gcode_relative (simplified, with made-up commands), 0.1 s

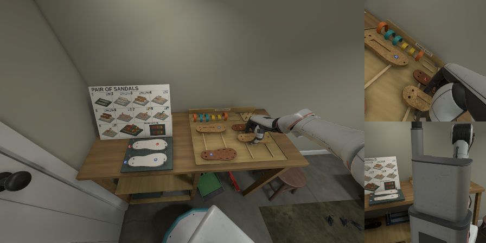R 569 215 834, 1 0 -100, 70 71 1, 29, tips 21 31 178, 21 101 179, 9 62 105, -14 57 94, -30 56 84. Base. Head 43 46. Camera 0 212 1395, 51 47 -72, 68 -73 0

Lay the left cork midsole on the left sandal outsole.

G91 G1 X0.0 Y0.1 Z0.8 A0.0 B0.0 C0.0 S13.1
M100 (thumb) 0.9 9.0 -2.4
M100 (index) 1.4 -8.3 -2.9
M100 (middle) 0.0 -0.5 -1.5
M100 (ring) 0.0 0.0 -1.1
M100 (little) 0.0 0.0 -1.5
